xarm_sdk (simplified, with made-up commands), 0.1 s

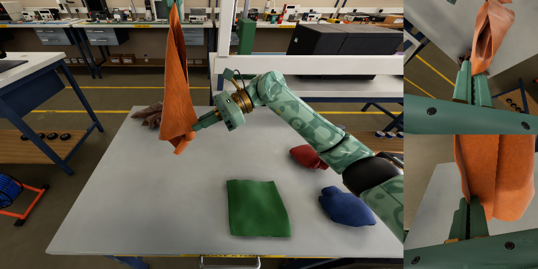R 529 14 992, -19 88 -44, 98 20 -1, 2. L 566 52 1235, 27 0 -96, -52 84 -15, 2. Base. Head 0 43. Camera 197 0 1268, 73 0 -68, 0 -100 0
right.set_servo_cartesian([528.5, 14.3, 992.0, -179.0, -64.2, 100.9])
right.set_gripper_position(15)
left.set_servo_cartesian([565.6, 52.0, 1234.5, -171.4, 12.8, -146.3])
left.set_gripper_position(15)
base.move(0.0, 0.0, 0.0)
head.move(0.0, 43.1)

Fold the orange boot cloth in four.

right.set_servo_cartesian([528.0, 9.4, 995.7, -180.4, -62.5, 101.7])
right.set_gripper_position(0)
left.set_servo_cartesian([564.5, 54.9, 1233.9, -171.4, 12.8, -145.3])
left.set_gripper_position(3)
base.move(0.0, 0.1, 0.0)
